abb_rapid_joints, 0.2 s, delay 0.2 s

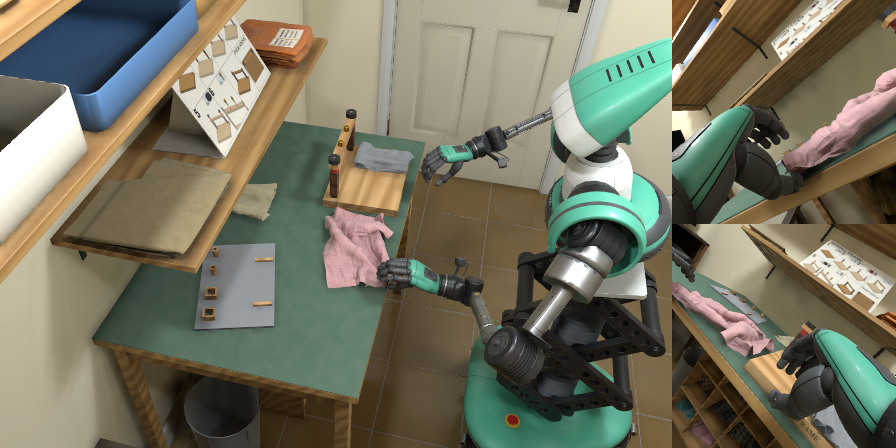R joints -49 73 30 133 9 -3 54, 444 -230 94, 49 31 -81, 69 43 58, 30, tips 15 24 124, 21 69 125, 4 69 125, -13 69 122, -28 71 109. L joints 47 49 -90 114 -62 -83 111, 506 142 35, 86 8 -50, -50 -3 -87, 50, tips 15 -14 125, 21 -79 125, 4 -80 125, -12 -80 121, -27 -82 109. Torso joints 198. Base. Camera 348 1297 1286, 19 -71 -67, -97 -26 0
T_ROB_R: MoveAbsJ [-49.4,73.0,30.0,133.3,8.7,-3.1,54.0], vmax, fine, tool0;
T_ROB_R: g_MoveTo 29.8;
T_ROB_R: Set_thumb [14.9,24.3,124.2];
T_ROB_R: Set_index [20.8,69.2,125.5];
T_ROB_R: Set_middle [3.9,69.2,125.0];
T_ROB_R: Set_ring [-12.7,69.3,121.8];
T_ROB_R: Set_little [-27.6,71.2,109.0];
T_ROB_L: MoveAbsJ [46.5,48.8,-90.4,113.5,-61.7,-82.8,111.2], vmax, fine, tool0;
T_ROB_L: g_MoveTo 49.9;
T_ROB_L: Set_thumb [15.2,-14.4,124.6];
T_ROB_L: Set_index [21.0,-78.8,125.5];
T_ROB_L: Set_middle [4.0,-79.7,125.2];
T_ROB_L: Set_ring [-12.3,-80.3,121.4];
T_ROB_L: Set_little [-27.3,-82.2,109.3];
Set_torso [198.0];
Set_base [0.0,0.0,0.0];

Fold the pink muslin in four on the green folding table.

T_ROB_R: g_MoveTo 30.2;
T_ROB_R: Set_thumb [14.8,24.4,124.2];
T_ROB_R: Set_middle [4.0,69.2,125.0];
T_ROB_R: Set_ring [-12.4,69.3,121.6];
T_ROB_R: Set_little [-28.2,72.0,109.6];
T_ROB_L: MoveAbsJ [47.0,49.3,-89.9,113.9,-61.2,-82.2,111.1], vmax, fine, tool0;
T_ROB_L: g_MoveTo 49.3;
T_ROB_L: Set_thumb [15.2,-14.8,124.7];
T_ROB_L: Set_index [21.1,-78.4,125.5];
T_ROB_L: Set_middle [4.0,-79.6,125.2];
T_ROB_L: Set_ring [-12.4,-80.1,121.3];
T_ROB_L: Set_little [-27.2,-81.4,109.7];
